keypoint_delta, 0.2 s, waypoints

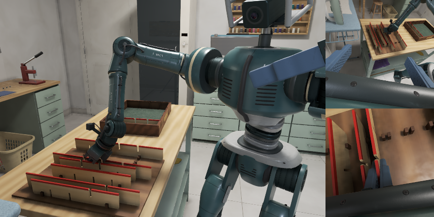R -290 492 793, -60 79 16, 25 0 97, 4. L 153 50 315, -68 45 57, 64 0 77, 110. Base. Camera 523, 0 31 95, 100 0 0

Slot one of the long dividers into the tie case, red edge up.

R500496500501500504499500496 L500500500 B500500501
